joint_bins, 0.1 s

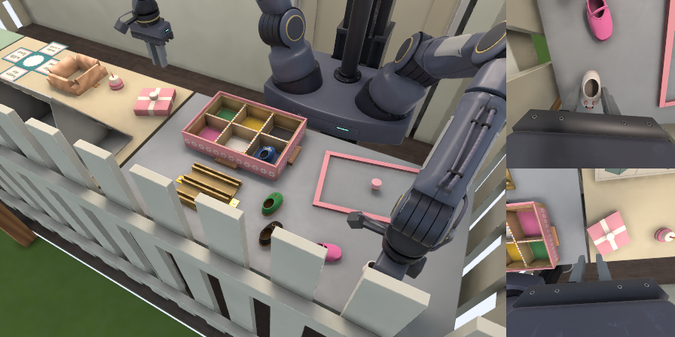R joints 22 3 -18 101 -16 64 -35, 309 -481 182, 0 0 -100, 0 -100 0, 20. L joints 11 49 10 68 -31 65 -89, 594 276 62, 0 0 -100, -99 15 0, 39. Torso joints 477. Base. Camera 937 190 732, -55 -32 -77, -47 88 -4

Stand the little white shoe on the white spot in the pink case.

128 128 128 128 128 128 128 46 120 122 126 137 130 127 148 81 128 128 128 128
